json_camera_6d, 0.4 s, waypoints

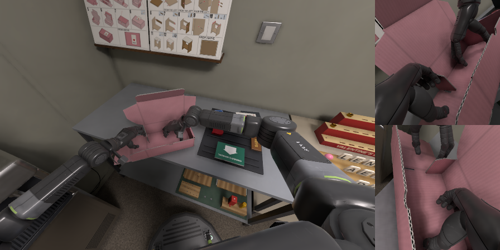R -79 72 705, -2 68 73, -92 -30 26, 79, tips 15 -1 124, 21 94 126, 4 93 125, -13 95 122, -28 95 107. L -247 79 652, 18 33 93, -39 89 -24, 50, tips 15 -14 125, 21 -79 125, 4 -80 125, -12 -80 122, -28 -82 110. Base. Head -12 44. Camera 1381, 1 -68 -73
{"right": {"position": [-0.079, 0.072, 0.705], "rotation": [-0.393, 0.671, -0.629, -0.920, -0.298, 0.256], "gripper": 0.079, "thumb": [0.015, -0.001, 0.124], "index": [0.021, 0.094, 0.126], "middle": [0.004, 0.093, 0.125], "ring": [-0.013, 0.095, 0.122], "little": [-0.028, 0.095, 0.107]}, "left": {"position": [-0.247, 0.079, 0.652], "rotation": [0.904, 0.321, -0.284, -0.391, 0.889, -0.240], "gripper": 0.050, "thumb": [0.015, -0.014, 0.125], "index": [0.021, -0.079, 0.125], "middle": [0.004, -0.080, 0.125], "ring": [-0.012, -0.080, 0.122], "little": [-0.028, -0.082, 0.110]}, "base": [0.000, 0.000, 0.000], "head": [-0.209, 0.777]}

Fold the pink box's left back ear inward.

{"right": {"position": [-0.076, 0.078, 0.709], "rotation": [-0.392, 0.669, -0.631, -0.920, -0.287, 0.266], "gripper": 0.078, "thumb": [0.015, 0.001, 0.124], "index": [0.021, 0.094, 0.126], "middle": [0.004, 0.093, 0.126], "ring": [-0.013, 0.095, 0.122], "little": [-0.028, 0.095, 0.107]}, "left": {"position": [-0.203, 0.062, 0.670], "rotation": [0.992, 0.096, -0.079, -0.111, 0.969, -0.222], "gripper": 0.050, "thumb": [0.015, -0.014, 0.125], "index": [0.021, -0.079, 0.125], "middle": [0.004, -0.079, 0.126], "ring": [-0.012, -0.079, 0.122], "little": [-0.028, -0.082, 0.109]}, "base": [0.000, 0.000, 0.000], "head": [-0.208, 0.776]}
